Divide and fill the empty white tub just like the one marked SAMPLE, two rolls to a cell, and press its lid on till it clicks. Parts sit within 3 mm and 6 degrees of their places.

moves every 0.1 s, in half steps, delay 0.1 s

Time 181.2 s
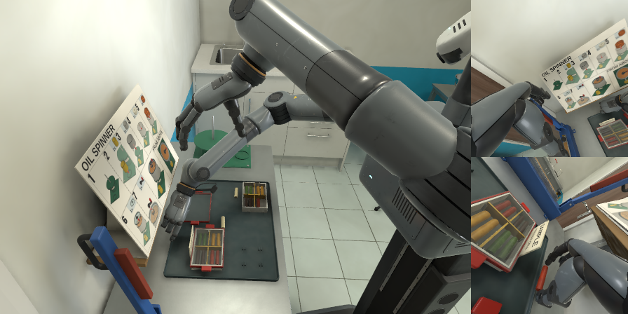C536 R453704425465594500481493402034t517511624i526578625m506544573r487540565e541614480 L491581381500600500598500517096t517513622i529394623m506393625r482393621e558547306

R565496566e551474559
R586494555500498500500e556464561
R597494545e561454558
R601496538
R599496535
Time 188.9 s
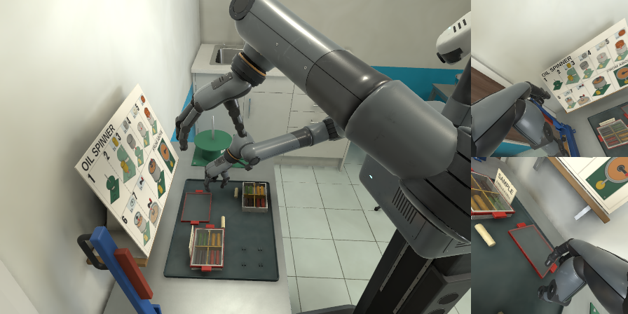C536 R486702477496599509403498475025t517518624i526575625m506544575r487540567e597641493 L491581381500600500598500517096t517513622i529394623m506393625r482393621e558547306

R450500517495536498500
R449500515493536499500
R451502514493534499500
R463510512496526500500
R476516506496518502500
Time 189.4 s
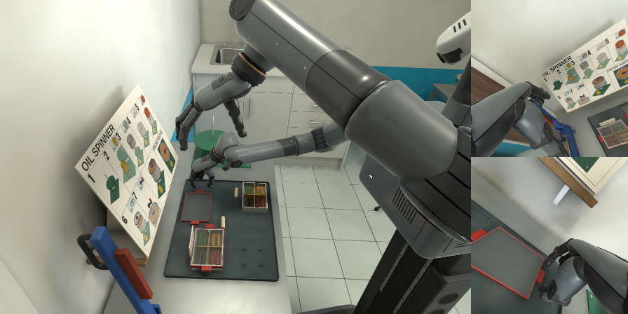C536 R472702481500600503400500509025t517518624i526575625m506544575r487540567e585648484 L491581381500600500598500517096t517513622i529394623m506393625r482393621e558547306

R487516502498510501500
R496508502500506500500
hold
R500500500
hold
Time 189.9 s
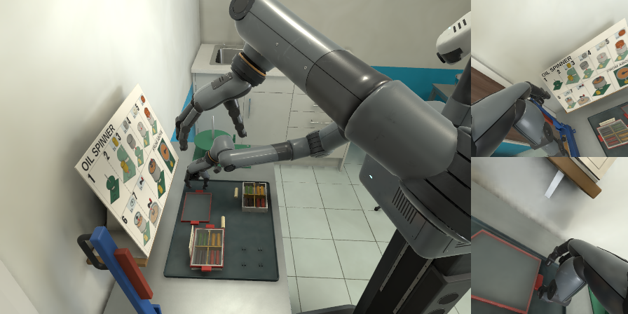C536 R469706482500600501402500518025t517518624i526575625m506544575r487540567e582650480 L491581381500600500598500517096t517513622i529394623m506393625r482393621e558547306

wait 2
R505508502
R508518503
R508520503
R504516500499500498500
R502510499
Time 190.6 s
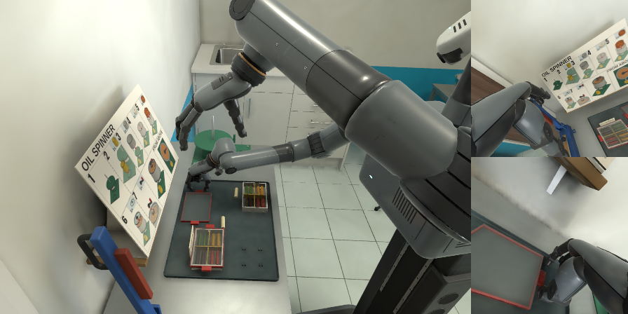C536 R470709483500600501402500518025t517518624i526575625m506544575r487540567e582651480 L491581381500600500598500517096t517513622i529394623m506393625r482393621e558547306

R500506500
hold
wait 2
Rt500506500i500495500
hold
Rt500506500i500495500
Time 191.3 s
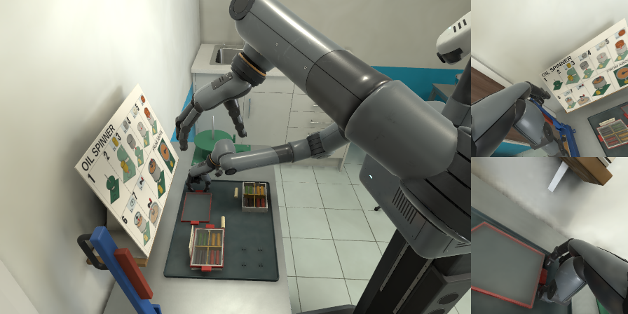C536 R470710483501600501402500518023t517519624i526574625m506544575r487540567e582651480 L491581381500600500598500517096t517513622i529394623m506393625r482393621e558547306

Rt500504500i500495500
Rt500504500i500495500
Rt500504500i500495500
Rt500502499i500498499
Rt501503499i500497499m500500498r500500498
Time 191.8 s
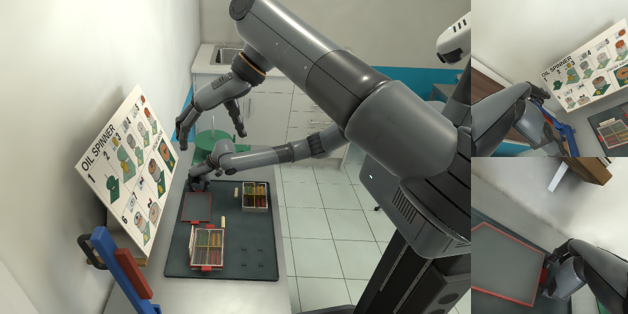C536 R470710483501600501402500518014t517525624i525567625m506544575r487540567e582651480 L491581381500600500598500517096t517513622i529394623m506393625r482393621e558547306

Rt501505499i500495499m500500497r500500497
Rm500500497
Rm500500497r500500497
hold
hold
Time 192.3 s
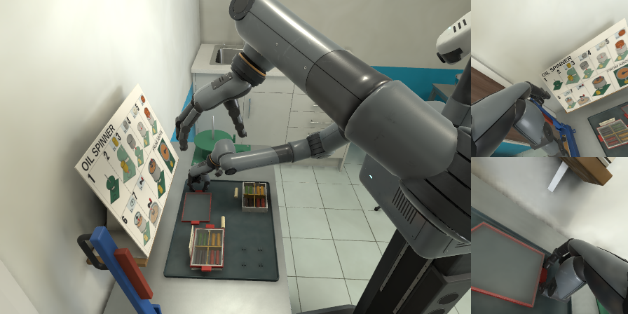C536 R470710483501600501402500518014t517525624i525567625m506544571r487540563e582651480 L491581381500600500598500517096t517513622i529394623m506393625r482393621e558547306

R504500500
R512500501
R516500501
R515500499
hold
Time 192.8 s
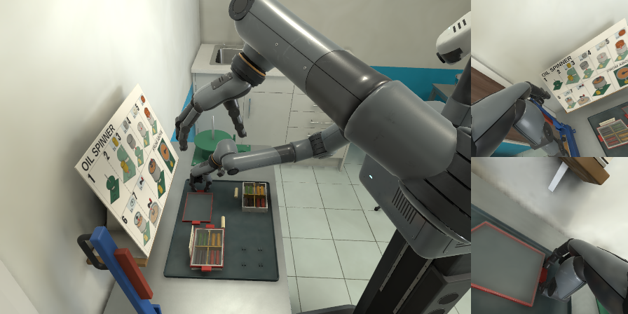C536 R473710483501600501402500518014t517525624i525567625m506544570r487540562e584651480 L491581381500600500598500517096t517513622i529394623m506393625r482393621e558547306

hold
R500500500
hold
Rt500503499i500496499m500500499r500501499
Rt500501500i500499500r500501500
Rt500499500i500501500m500500501r500499500
Rt500499500i500502500m500500501r500499501
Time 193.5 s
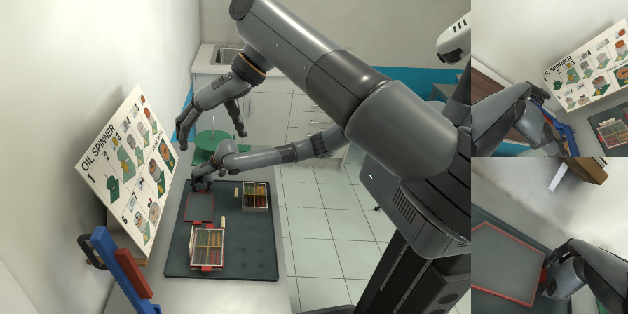C536 R473710482501600501402500518014t517525624i525567625m506544569r487541562e585651480 L491581381500600500598500517096t517513622i529394623m506393625r482393621e558547306

Rt500498500i500502500
Rt500497500i500503500
Rt500496500i500504500
Rt500497500m500500502r500500502
Rm500500503r500500503
Rm500500504r500500503
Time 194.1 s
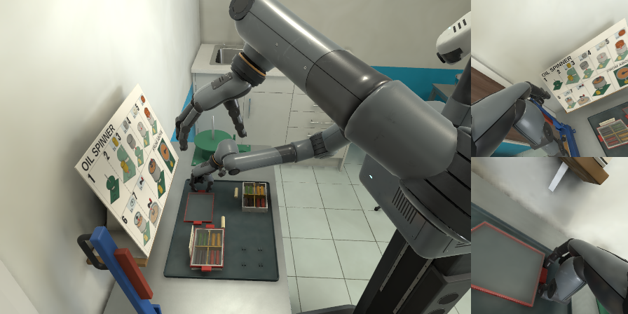C536 R473710482501600501402500518021t517521624i526572625m506544571r487540563e585651480 L491581381500600500598500517096t517513622i529394623m506393625r482393621e558547306

R500498500r500500502
R500492500r500500502
R500482500
R503470501
R503464501
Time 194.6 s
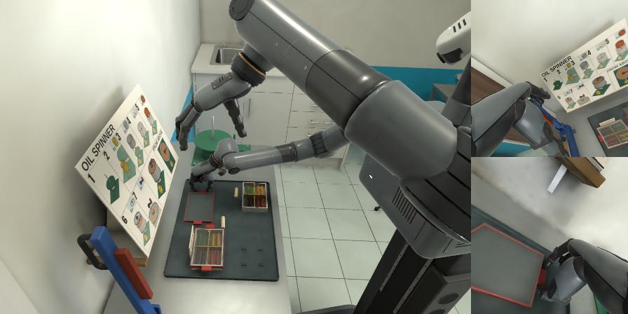C536 R473707483501600501402500518022t517520624i526573625m506544575r487540567e586650481 L491581381500600500598500517096t517513622i529394623m506393625r482393621e558547306

R502474499
hold
hold
hold
Rt500498500i500503500m500500501
Rt499485502i502518499m500505513r500500505
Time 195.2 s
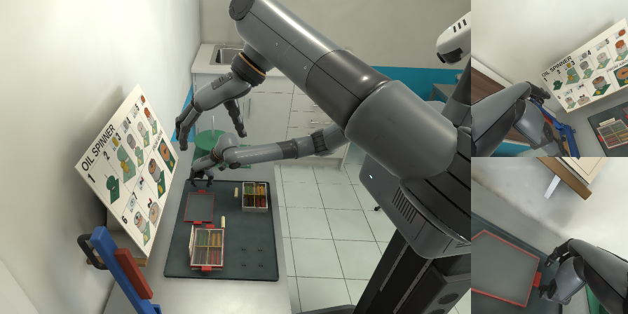C536 R473703482501600501402500518022t517520624i526573625m506544575r487540567e586650482 L491581381500600500598500517096t517513622i529394623m506393625r482393621e558547306

Rt499465497i504537493m500525533r500510528
Rt500454488i505545486m500565537r497548547
Rt501460483i504538483m500578519r494575535
Rt501474485i503522487m500558501r493574510
Rt500487490i501510493m500527493
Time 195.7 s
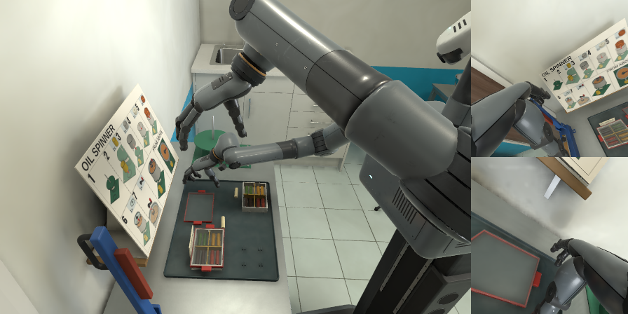C536 R473703483501600501402500518096t517475616i531624611m506613615r483596616e586650482 L491581381500600500598500517096t517513622i529394623m506393625r482393621e558547306

Rm500511495
Rr499510494
Rt500497496
hold
R500500496500498500500t500504502i499495504m500495504r500497504
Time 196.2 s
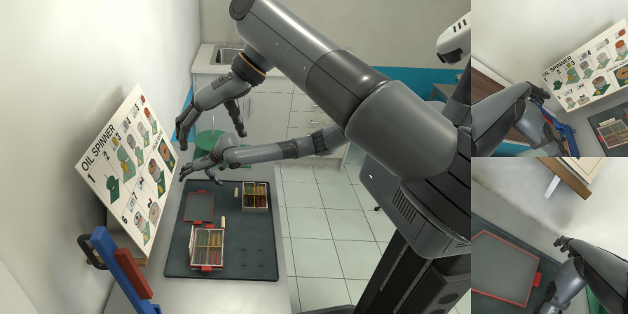C536 R473703483501600501402500518096t517463606i532630607m506631608r480629604e586650482 L491581381500600500598500517096t517513622i529394623m506393625r482393621e558547306

R500502482500496500500t500507508i499489509m500490509r501490509
R499504467499492503500t500512510i499488510m500488510r501489509
R500506453499490503500t500512507i499488509m500488509r501488509
R501508445498488501500t500510504i499491506m500488507r501489508
R501508441498486501500i499493504m500494503r500495503
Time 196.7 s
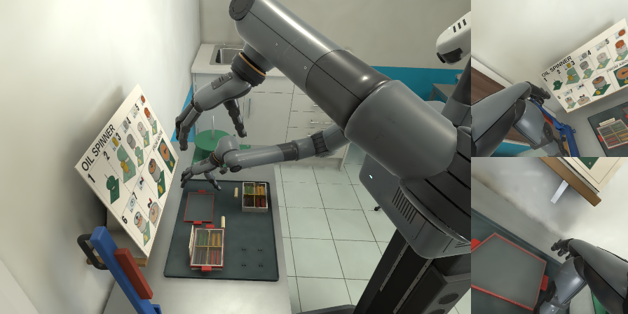C536 R473704475499600500401499512096t517476616i530616618m506617619r481617615e586651480 L491581381500600500598500517096t517513622i529394623m506393625r482393621e558547306

R500508444498486501500i499495502m500496502r500495502
R501506450498488501500t500502501r500498501
R501506459498492501500t499495498i500495502m500497501
R500504473498494501500t500492497i500501500m500499501r500501500
R500502482498496501500t500501500i500501500r500499500
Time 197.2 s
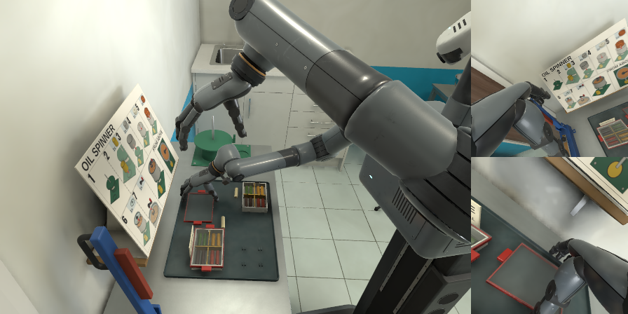C536 R473706462499600499400499502096t517482619i529609621m506611622r482611619e586653478 L491581381500600500598500517096t517513622i529394623m506393625r482393621e558547306

R500502491t500513504i500499500m500499500
R500502496t500528507i499489503m500493501
Rt500501501i500501500m500501500
Rt500493498
Rm500504499
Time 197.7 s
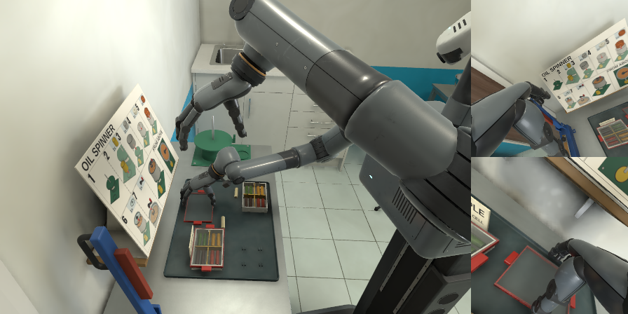C536 R473707459498600498400498500093t517496624i529604623m506607624r482610619e585653477 L491581381500600500598500517096t517513622i529394623m506393625r482393621e558547306

Rt500495498
hold
hold
R501508497500498500500
R501518497
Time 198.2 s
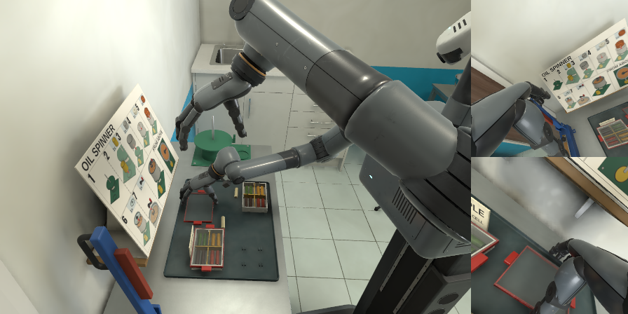C536 R473707459498600498400498500096t517484620i529610622m506611623r482610619e585653477 L491581381500600500598500517096t517513622i529394623m506393625r482393621e558547306

R501520497500498500500
R499514498
R500510500
R500506500
hold
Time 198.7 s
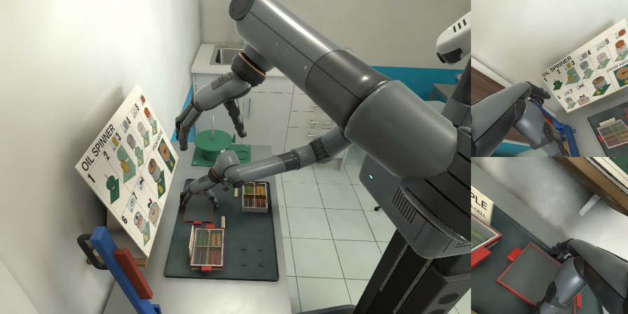C536 R473711459499600498400499499096t517484620i529610622m506611623r482610619e585654476 L491581381500600500598500517096t517513622i529394623m506393625r482393621e558547306

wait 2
Rt500505502i499494503m500495502r500497502
R497500499
Rr500496502
Rt500499500i500501500m500501500r500495501
R500500500t500502501i500499500m500501500r501494500
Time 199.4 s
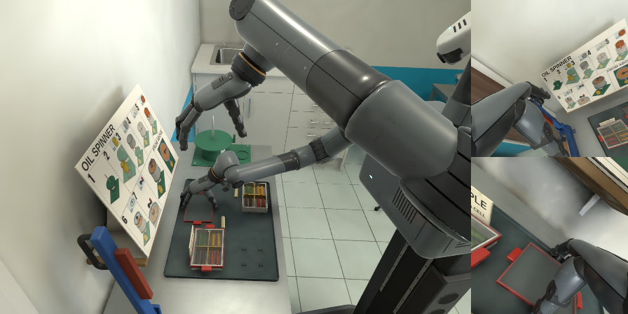C536 R473711459498600498400498499096t517487621i529606624m506606624r482606621e585654476 L491581381500600500598500517096t517513622i529394623m506393625r482393621e558547306

hold
Rt500504501i500498500m500499500r500499500
Ri500501500r500499500
R503498501
R510480502
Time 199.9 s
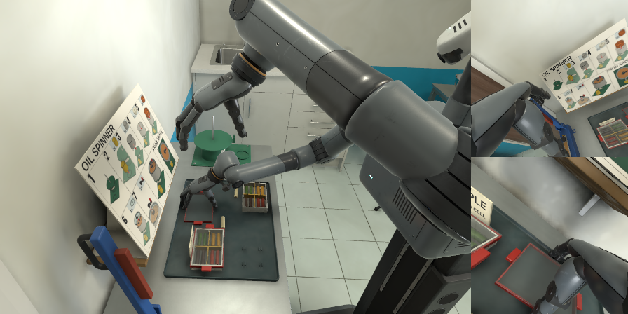C536 R473711459498600498400498499096t517486621i529604624m506606624r482603621e585654476 L491581380500600500598500517096t517513622i529394623m506393625r482393621e558547306

R522462504
R551462512501502502500t500503501
R583470521502502504500t500502501r500498501
R600476523
R602480524501502502500
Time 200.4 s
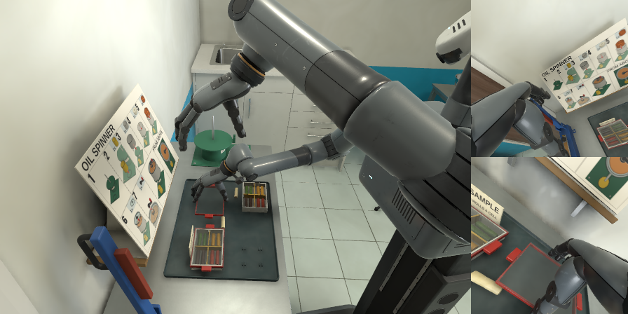C536 R489702463497600499400497500096t517486621i529605624m506606624r482603621e602651482 L491581380500600500598500517096t517513622i529394623m506393625r482393621e558547306

R600484525501502502500t500504501r500499500
R600484523501502502500
R600482523503502501500
R599484521503502501500
R591492521501502502500t500502501
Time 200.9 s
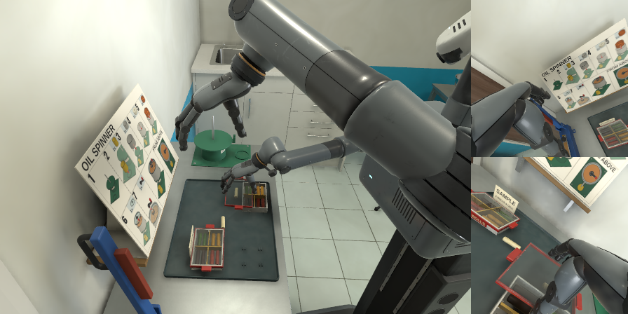C536 R516697469494600501400494502096t517486621i529605624m506606624r482604621e630642483 L491581381500600500598500517096t517513622i529394623m506393625r482393621e558547306

R576502517501502502500
R546516510
R517526503t500503501
R502522499r500498501
R498512501t500503501
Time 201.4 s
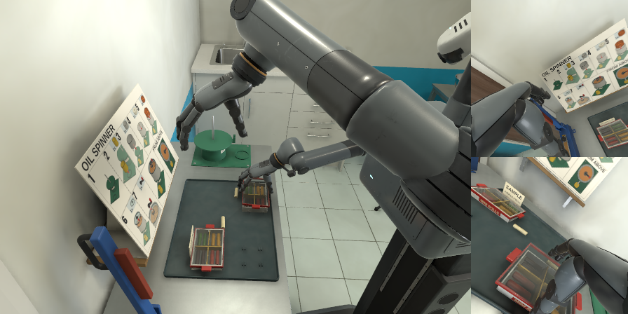C536 R527700471493600501400493502096t517486622i529605624m506606624r482604621e641638479 L492581381500600500598500517096t517513622i529394623m506393625r482393621e558547306

R500504500
Rr500499500
hold
hold
hold
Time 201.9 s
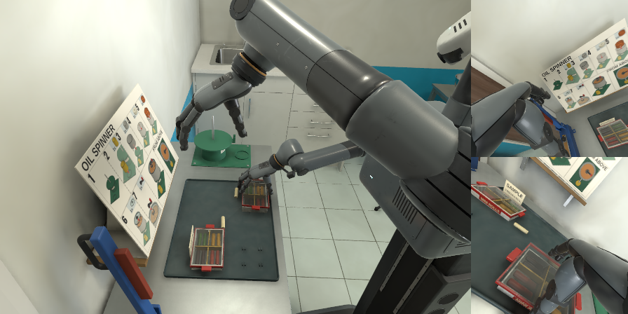C536 R527701471494600501400494502096t517486622i529605624m506606624r482604621e641638479 L492581380500600500598500517096t517513622i529394623m506393625r482393621e558547306

R500506500504500498500
R502512499506500499500
R502512499506500499500
R500510500
R497504504
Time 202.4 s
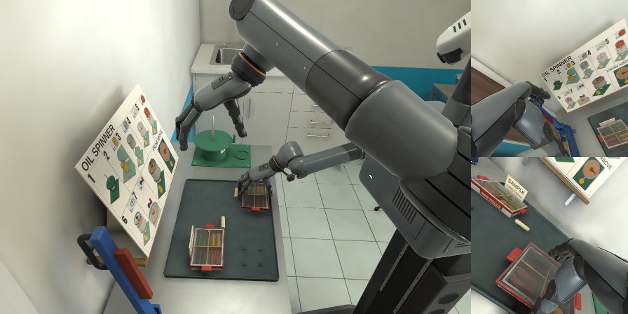C536 R527704471495600505400494502096t517486622i529605624m506606624r482603621e641640478 L491581380500600500598500517096t517513622i529394623m506393625r482393621e558547306

R496502505
R495502507
R495500507t500504501i500498500m500499500
R496500505497500499500t500503501e492494515
R498502501495500496500
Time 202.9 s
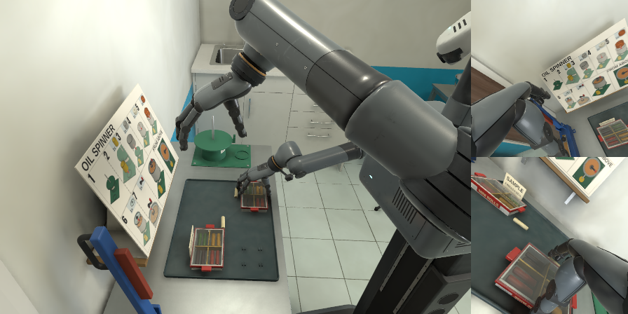C536 R526704473495600504400495502096t517489622i529601625m506606624r482603621e639639480 L491581381500600500598500517096t517513622i529394623m506393625r482393621e558547306

R498504501496500493500t500505501i500499500m500495500
R498506501497500495500i500499500
R500508500497500495500
R500510500
hold
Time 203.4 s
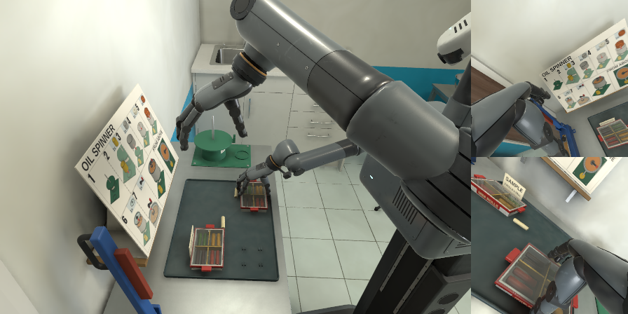C536 R526704473498600502400498502095t517489622i528600625m506602624r482603621e637638482 L492581380500600500598500517096t517513622i529394623m506393625r482393621e558547307

R502512499t500504502
R503514501t500503502m500500501
hold
hold
Rm500499500
Rt500504502
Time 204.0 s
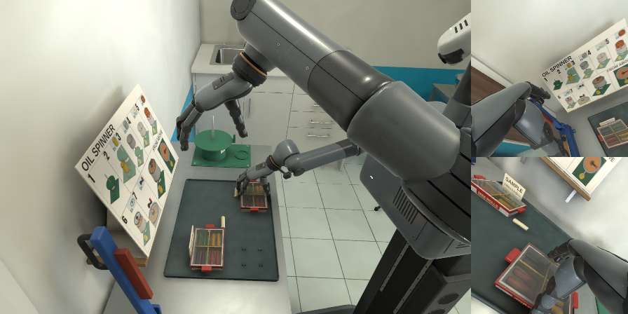C536 R526704473497600501400497502096t517489622i528600625m506602625r482603621e637639482 L492581380500600500598500517096t517513622i529394623m506393625r482393621e558547307

Rt500505502
R498502501500500500500
hold
hold
hold
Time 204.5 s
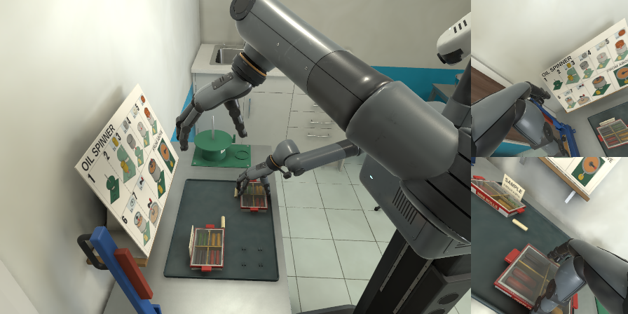C536 R525704473497600501400496502095t516488622i528599626m506601625r482603621e638639482 L492581380500600500598500517096t517513622i529394623m506393625r482393621e558547307

hold
R500500500500500500500
hold
hold
hold
R500500500
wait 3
Ri500504499
Rt500502501i501506498m500502500r500501500
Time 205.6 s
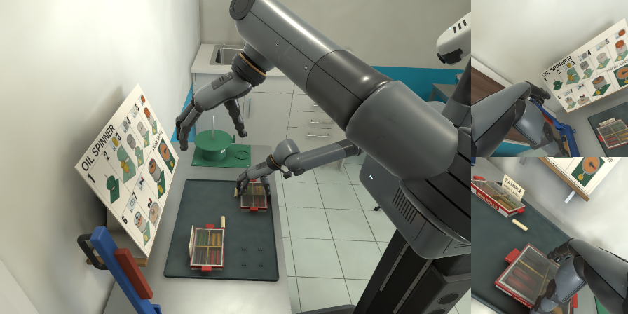C536 R526704473497600501400497502093t516490623i528597626m506601625r482603621e638638482 L491581381500600500598500517096t517513622i529394623m506393625r482393621e558547307

Rt500497499i501510497m500506499r500505499
Rt500492497i501512495m500509498r499508498
Rt500492497i501510496m500508498r499507498
hold
Rm500502499
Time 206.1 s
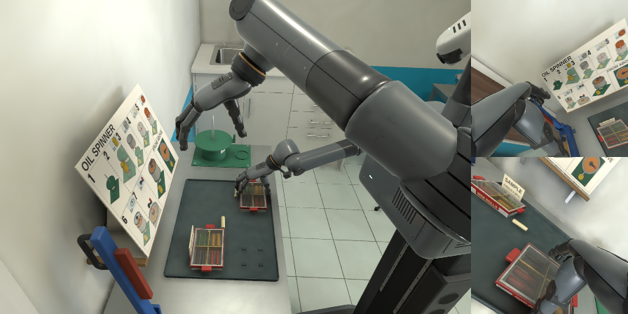C536 R525704473497600501400497502096t516485621i529607623m506609623r482610619e638638482 L491581381500600500598500517096t517513622i529394623m506393625r482393621e558547307

hold
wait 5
R502500499499500498500
R504500500500500496500
R503492501
R502482499
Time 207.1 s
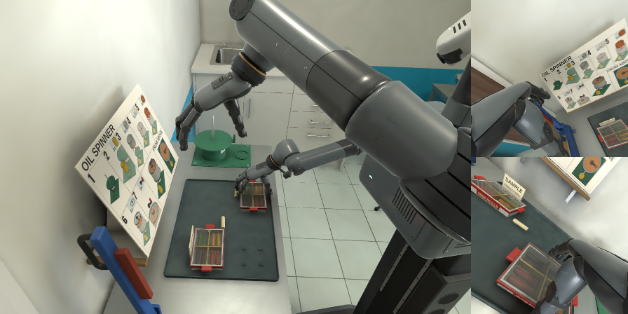C536 R526704473498600501400498502096t516482620i529607623m506611622r482611619e637638482 L491581381500600500598500517096t517513622i529394623m506393625r482393621e558547307

R502484499
hold
hold
hold
R497500499496502497500t501507503i499495502m500496502r500496502
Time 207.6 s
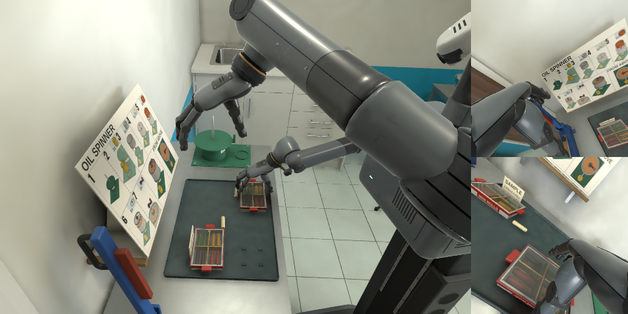C536 R526701473499600501400499502096t516482620i529607623m506611622r482611619e638637483 L491581381500600500598500517096t517513622i529394623m506393625r482393621e558547307

R497500499495502496500t501513504i499489502m500490503r501490502
R498500501495502496500t500514503i499487501m500488502r501488502
Ri500496500m500489501r501489501
Rt500503500i500497499m500495500r500495500
Rt500504500m500495500r500495500
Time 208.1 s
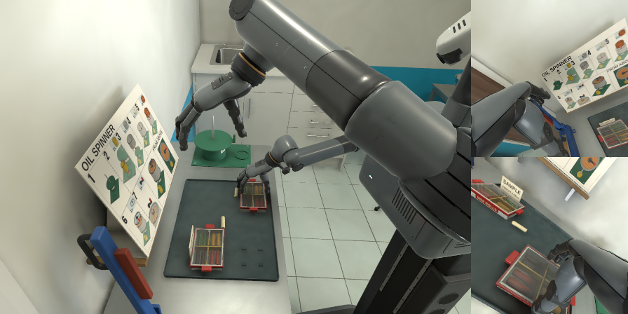C536 R526701473501600498400501504083t517497623i528595625m506598625r483597621e636637484 L491581381500600500598500517096t517513622i529394623m506393625r482393621e558547307

R499500498t500502500i500501500m500499500r500496500
Rt500511501i500496501m500497500
Rt500501500i500499500
Rt500506500i500496500
Rt500497500i500501500m500498500
